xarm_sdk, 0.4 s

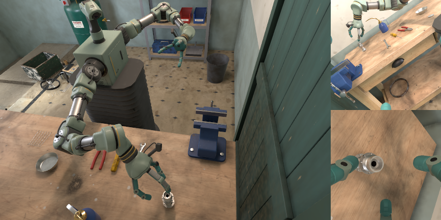R 520 -663 1018, 61 -25 -75, 3 -94 33, 80, tips 0 -48 147, 42 24 146, -42 24 146. L 415 80 1085, -26 -96 -7, -97 26 -2, 142, tips 0 82 147, 71 -41 147, -71 -41 147. Camera 656 -908 1688, -21 66 -72, 97 23 -8
right.set_servo_cartesian([520.1, -662.6, 1017.7, 156.3, -35.0, 15.7])
right.set_gripper_position(480)
right.move_thumb(0.0, -48.0, 146.8)
right.move_index(41.7, 24.1, 146.3)
right.move_middle(-41.7, 24.1, 146.3)
left.set_servo_cartesian([415.2, 80.2, 1085.5, -165.4, -85.8, -119.5])
left.set_gripper_position(850)
left.move_thumb(0.0, 82.0, 146.6)
left.move_index(71.1, -41.1, 146.5)
left.move_middle(-71.1, -41.0, 146.5)

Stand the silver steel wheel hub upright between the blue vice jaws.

right.set_servo_cartesian([519.9, -662.5, 1011.2, 156.3, -35.0, 15.7])
right.set_gripper_position(482)
right.move_thumb(0.0, -48.3, 146.8)
right.move_index(41.3, 23.6, 147.1)
right.move_middle(-41.2, 23.6, 147.1)
left.set_servo_cartesian([414.7, 80.5, 1079.2, -164.0, -85.8, -120.9])
